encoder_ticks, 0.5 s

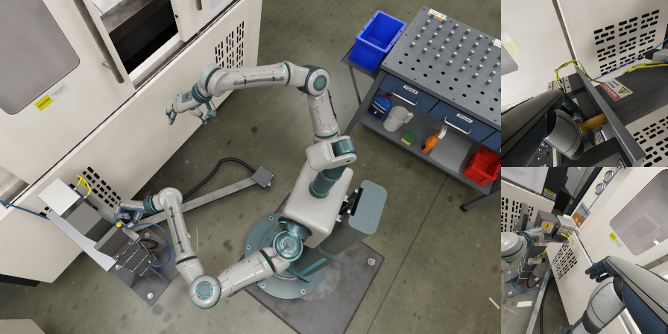R joints 151 19 59 75 -25 -79 43, 548 0 1163, 0 0 -100, 90 44 0, 93, tips 15 -10 122, 21 103 119, 4 105 123, -13 105 119, -28 101 98. L joints 92 60 86 104 -13 100 163, 640 382 932, 18 91 -38, -98 19 0, 1, tips 16 -33 121, 16 -65 122, 7 -32 71, -8 -29 65, -17 -31 57. Torso joints 672. Camera 126 462 2066, 15 -40 -90, -90 -44 4
3765,2266,2716,2904,1760,1150,2535,93,15,-10,122,21,103,119,4,105,123,-13,105,119,-28,101,98,3097,2731,3029,3228,1902,3186,3904,1,16,-33,121,16,-65,122,7,-32,71,-8,-29,65,-17,-31,57,672

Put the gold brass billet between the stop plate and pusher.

3765,2266,2716,2904,1760,1150,2535,93,15,-10,122,21,103,119,4,105,123,-13,105,119,-28,101,98,3109,2696,3014,3245,1879,3249,3897,0,16,-33,120,16,-65,122,7,-32,71,-8,-28,64,-17,-31,57,672
